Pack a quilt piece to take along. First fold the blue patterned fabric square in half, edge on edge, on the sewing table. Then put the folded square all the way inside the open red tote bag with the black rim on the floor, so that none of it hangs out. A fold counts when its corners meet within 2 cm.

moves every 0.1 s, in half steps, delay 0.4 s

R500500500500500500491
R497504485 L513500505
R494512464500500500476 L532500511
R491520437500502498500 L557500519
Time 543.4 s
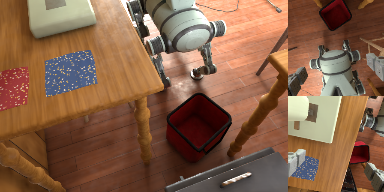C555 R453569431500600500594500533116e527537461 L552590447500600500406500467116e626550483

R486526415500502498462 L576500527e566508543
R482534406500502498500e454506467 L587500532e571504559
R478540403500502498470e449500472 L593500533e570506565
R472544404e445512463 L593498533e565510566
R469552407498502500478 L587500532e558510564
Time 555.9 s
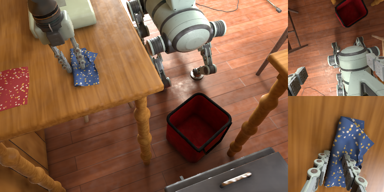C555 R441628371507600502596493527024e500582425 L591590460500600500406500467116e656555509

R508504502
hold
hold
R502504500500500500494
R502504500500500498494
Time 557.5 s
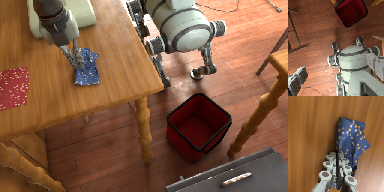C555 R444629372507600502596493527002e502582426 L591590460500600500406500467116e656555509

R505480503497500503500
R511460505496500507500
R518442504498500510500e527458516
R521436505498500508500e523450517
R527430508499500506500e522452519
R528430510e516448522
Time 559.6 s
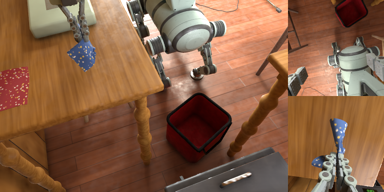C555 R453604374500600500596500527001e511566433 L591590460500600500406500467116e656555509

hold
hold
hold
hold
hold
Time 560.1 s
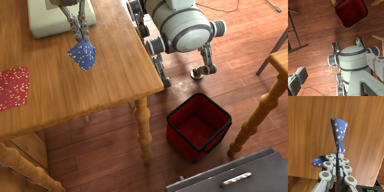C555 R453604374500600500596500527001e511566433 L591590460500600500406500467116e656555509

hold
hold
hold
hold
hold
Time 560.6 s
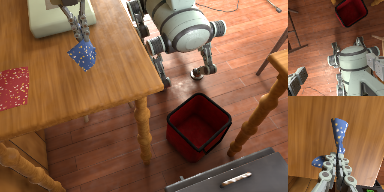C555 R453604374500600500596500527001e511566433 L591590460500600500406500467116e656555509

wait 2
R521512505
R539524507
R536540506
R516550503
R491552496
R474546490
R463540490
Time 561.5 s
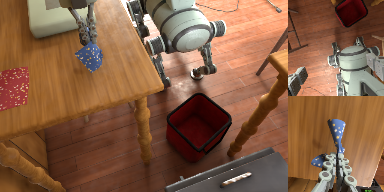C555 R458607375500600499596501527001e516567434 L591590460500600500406500467116e656555509

R461534489
R463530490
R465530490
R467526491
R471522492500500500516
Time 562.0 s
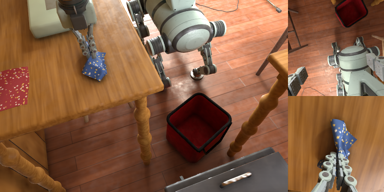C555 R453620374500600500596500527001e515574431 L591590460500600500406500467116e656555509

R484512497
R496504499
hold
hold
hold
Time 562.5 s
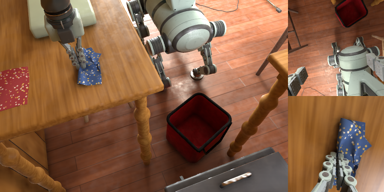C555 R445627371500600501596500527001e508577428 L591590460500600500406500467116e656555509

hold
hold
R498498500500500500516
R492490498
R488482497500500500513
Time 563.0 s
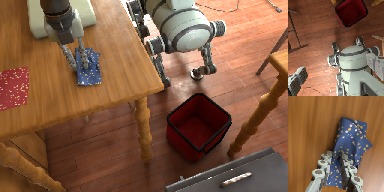C555 R445627371500600500596500527018e507578428 L591590460500600500406500467116e656555509

R492474498500500498500
R498466500501500496500
R500458500501500494500
R502454500502500492504
R502460500502500492500
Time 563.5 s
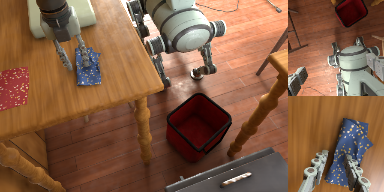C555 R443625371500600500596500527036e505577428 L591590460500600500406500467116e656555509

R500470500501500494500
R500486500
R500496500
hold
hold
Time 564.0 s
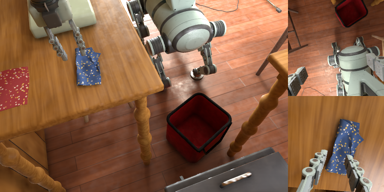C555 R443614371506600502596494527040e499571428 L591590460500600500406500467116e656555509

R506504501500484500500
R512508503498466502504
R516510503498452502500
R517510506498444502507
R519512506498438502500
R519512506498438502503e529494508
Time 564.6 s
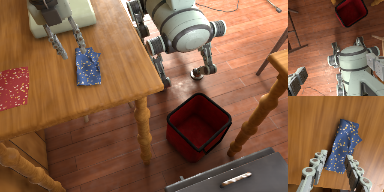C555 R444613371507600502593493535040e498570429 L591590460500600500406500467116e656555509

R520512504498438502500
R519510506497438503500
R519512506497438503500
R521512505498436502505
R520510504498438502500
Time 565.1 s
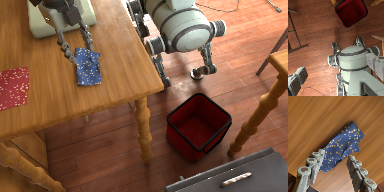C555 R449616373504600502561496579050e506569430 L591590460500600500406500467116e656555509

R517510506498442502500
R515508505500454502500
R510506502500468502500
R506502501500484500500
R502500500
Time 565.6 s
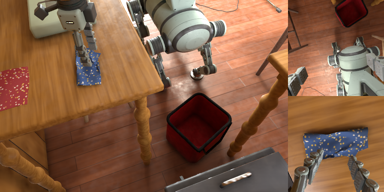C555 R454619374501600500506500600055e514569432 L591590460500600500406500467116e656555509

hold
R500500500500500500500
R500500500
R500502500
R498516500
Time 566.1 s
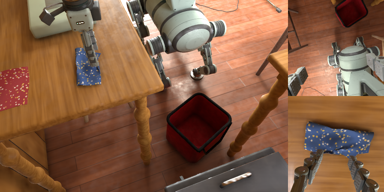C555 R456620375500600500486500599055e517569433 L591590460500600500406500467116e656555509

R496528499
R496530499
R496526499
R498522500
R500518500
R500510500
R500508500500500500509
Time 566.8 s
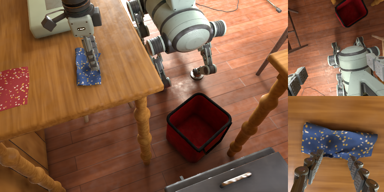C555 R456625374500600500485500599055e517571433 L591590460500600500406500467116e656555509

R500508502
R501510506500500500517
R500510510
R498512510500500498524
R498512508
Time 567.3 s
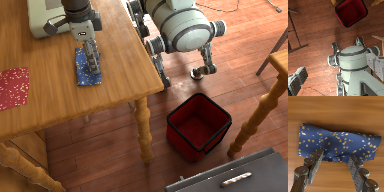C555 R455628374500600500485500599055e518573432 L591590460500600500406500467116e656555509

R498508510502500500514
R500508510
R500508508
hold
R499504504
